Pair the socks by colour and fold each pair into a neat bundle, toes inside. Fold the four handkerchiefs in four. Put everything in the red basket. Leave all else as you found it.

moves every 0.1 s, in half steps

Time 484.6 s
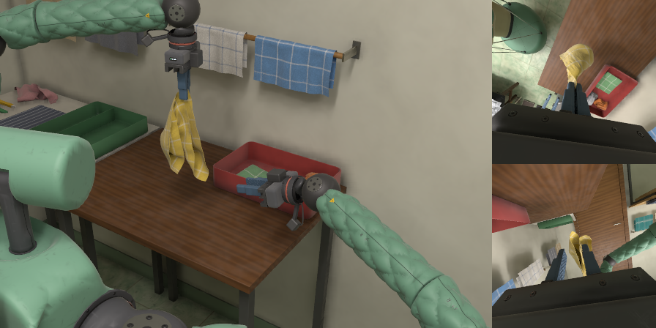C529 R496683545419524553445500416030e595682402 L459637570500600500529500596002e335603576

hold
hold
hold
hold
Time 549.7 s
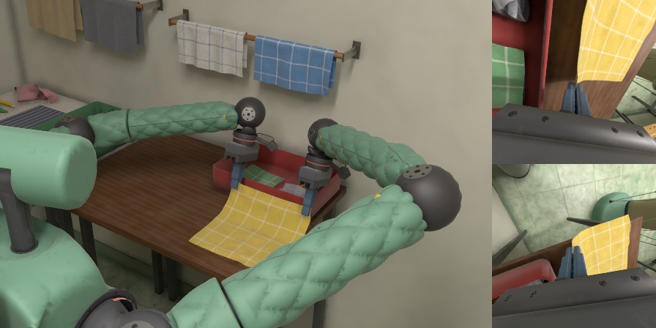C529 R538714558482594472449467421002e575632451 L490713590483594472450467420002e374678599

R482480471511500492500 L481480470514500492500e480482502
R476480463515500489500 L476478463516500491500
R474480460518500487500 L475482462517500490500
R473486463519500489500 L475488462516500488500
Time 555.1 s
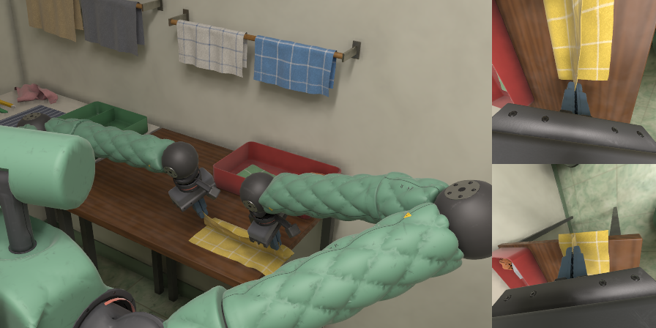C529 R518716526522591534450540424002e581620417 L470715558521592532425536445002e350677600

Le493440497
Le495440496
Le496440495
Le498442494
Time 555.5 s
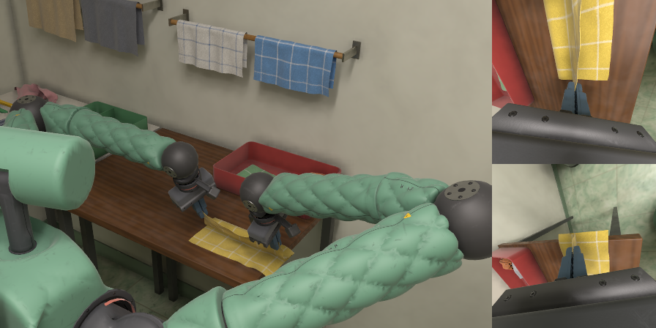C529 R518716526522591534450540424002e581620417 L470715558521592532425536445002e348664599

Le501442492
Le503442490
Le500440490
Le500458493
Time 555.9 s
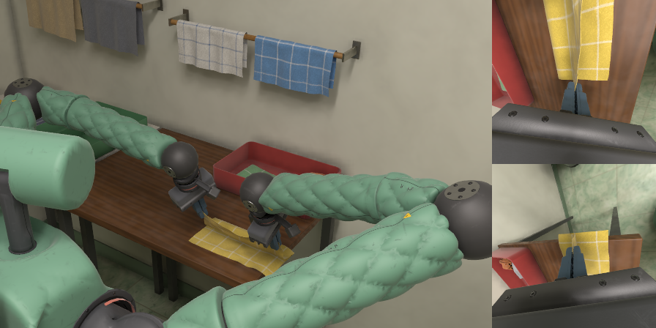C529 R518716526522591534450540424002e581620417 L470715558521592532425536445002e348651597

hold
hold
hold
R495500496502500496500 L496502495
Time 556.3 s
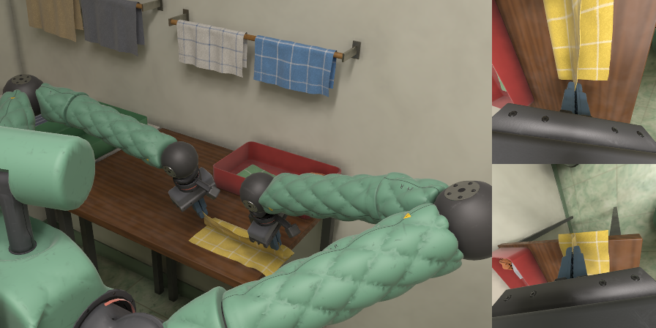C529 R518716526522591534450541424002e581620417 L470715558521592532425536445002e347648597

R493502493504500495500 L493508490
R489508488506500495500 L489514485
R487512485508500494500 L488518484
R487514482508500494500 L489522481
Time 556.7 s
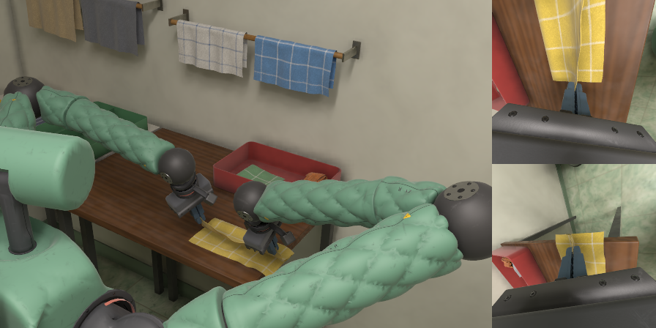C529 R516718524525589538451545425002e581621418 L469718556521592532425536445002e348650597

R487514482508500494500 L487522482
R488516484508500494500 L487520482
R487518482508500494500 L486520481
R489518485506500495500 L488518484e504510502
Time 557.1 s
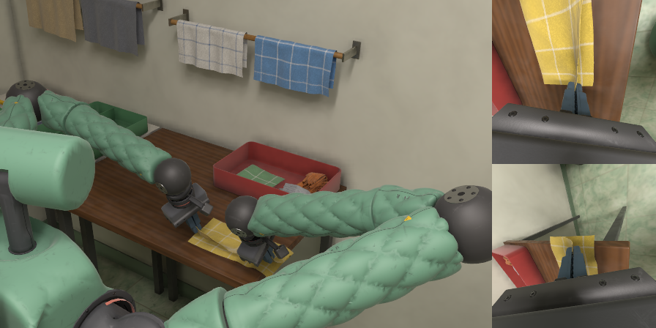C529 R514722520529585543453552428002e582623419 L466723552521592532425536445002e348652598

R492512489 L492510489
R495504494502500499500 L495502494
L498500497
hold
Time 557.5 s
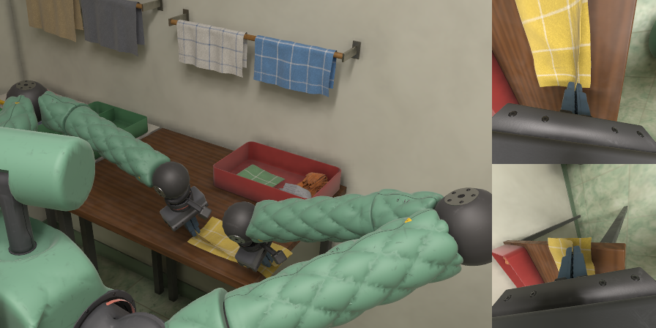C529 R513724520529585544454553429002e582625419 L465725551521592532425536445002e348653598

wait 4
R499498498
hold
hold
R500498500500500500518 L500498497500500500518
hold
L499496498
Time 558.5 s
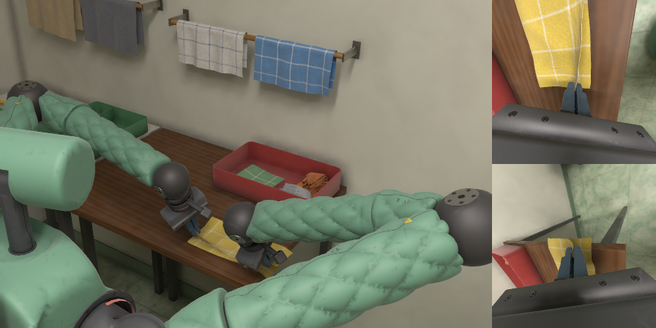C529 R513724520529585544454553429014e582625419 L466725551521592532425536445005e349653598

hold
hold
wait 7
R495496494 L496496495
R492494489497500502500 L493494490
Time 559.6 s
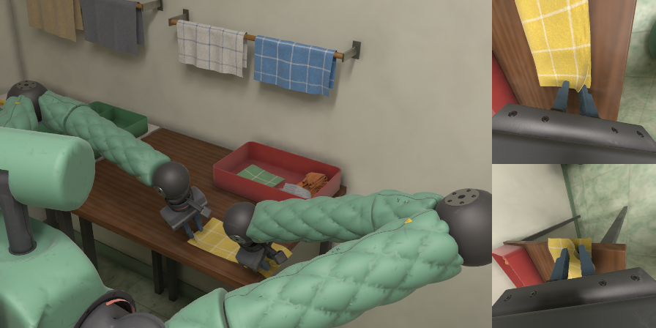C529 R513724519529585544454553429020e583625419 L465724550521592532425536445020e349653598

R487490482494500505500e496492501 L488490484
R486488481492500506500 L485488483
R487484482491500504500 L487484485
R491484487491500504500 L489482488
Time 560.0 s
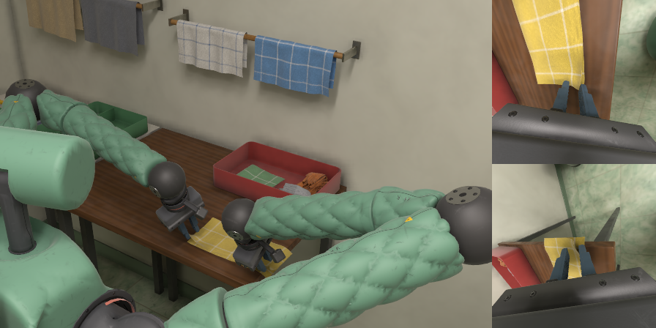C529 R511722516526588540452548426020e582623417 L463723548521592532425536445020e348651597

R495482489490500507500 L489480491
R499480488490502507500 L488480494
R502476489490502507500 L489476495
R502474489490500507500e497490485 L489472498
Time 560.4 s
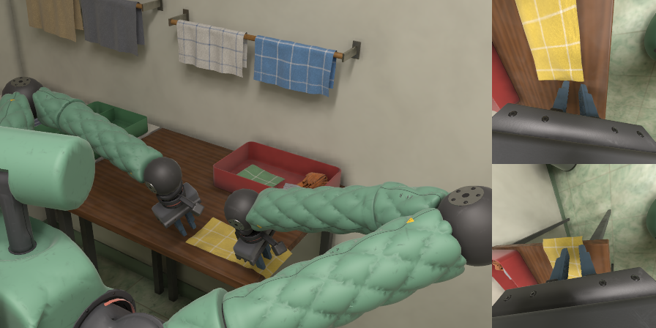C529 R511718514523592533450540424020e582621414 L461719546521592532425536445020e346650597

R503478490492500506500 L490476500
R503482493494500505500 L492482499
R499490496 L494490499
hold
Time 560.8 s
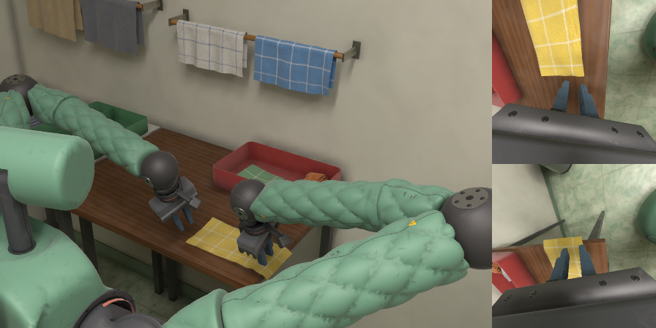C529 R511715512519594529448535422020e581619410 L460715546521592532425536445020e344648596

R499498498
hold
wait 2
R502496499497504502514 L501498502498500501493
R506492498493510507500 L505498506e503502500
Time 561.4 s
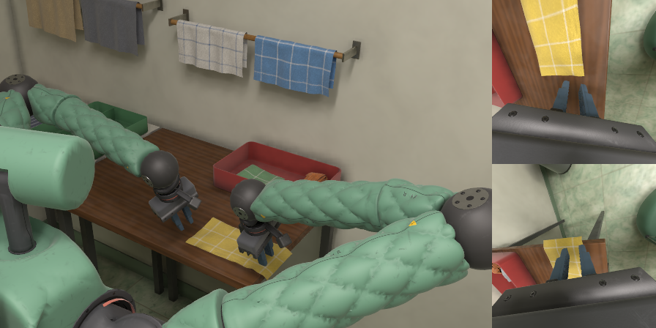C529 R512715512519594528447534422020e581619410 L460715546520593532425536445020e344648596

R512490499491518511500 L509498509496502501500e500502500
R513488498489522515500 L510496510493502500495
R514488499487524517500 L511496512493502500500
R513490501486524518500 L511496512493502500500
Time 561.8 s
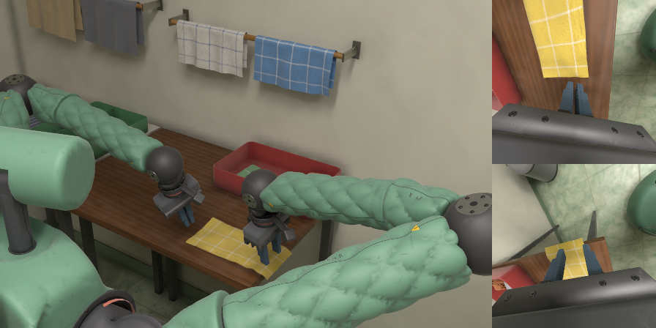C529 R514713512512598518434522428034e582620408 L462715549520594528424533444006e343648596

R513492501487524519500 L511498512492500503500
R512492499488524518500e504512499 L509498513492500503500
R513492498487524517500e504510502 L511498512494502502500
R513492498486524518500e505512504 L511496512493502500504
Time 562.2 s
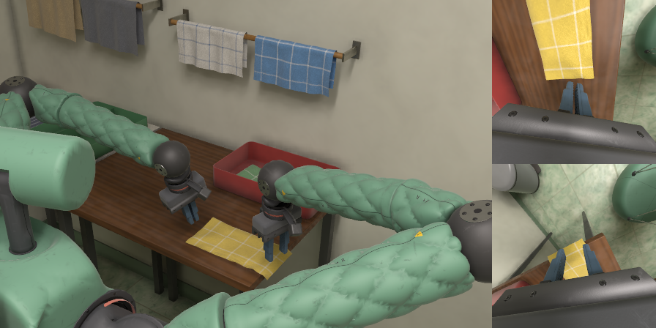C529 R517712512502600508420506440034e583622407 L465715552518596523423528443006e343649597

R512494499486524518500 L510496510493502500504
R512496499487524517500 L510498510493502500504
R509496499487524517500 L510498510494502502497
R509496499488524518500 L510498510494500502500
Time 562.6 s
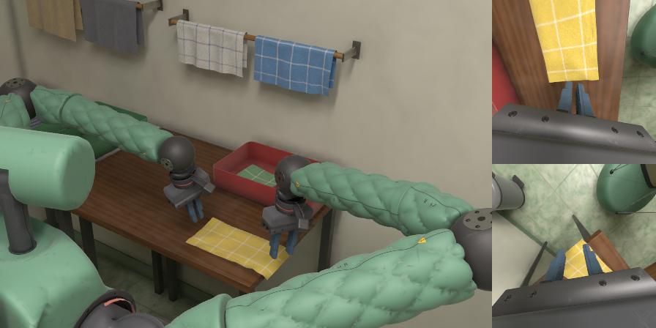C529 R520712512489599499412490454034e584625405 L467715554518597517422525443006e343651597

R509494499487526519500 L510496510493500500500
R510496497487526519500 L509498509493500500500
R508496501490524520500 L508498511494502502500
R508498501494522522500e510526490 L508500511495502504500
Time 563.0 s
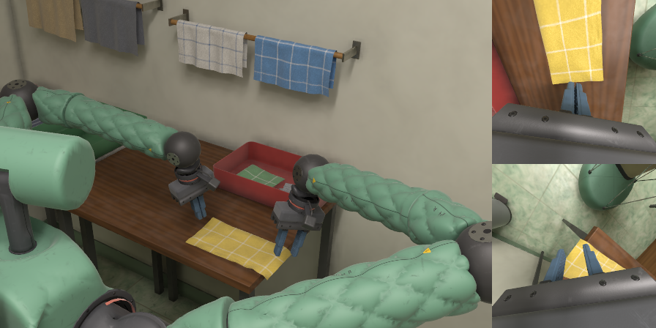C529 R522711512475597493407474472034e586630403 L469715556517598513421521442003e344652597

R508498501499522523500 L508498511495500504500
R507500500500520524500 L510498510
R508502501502520526500 L510498510500500503500
R510504503502522526500 L508500511498500504500e518500502
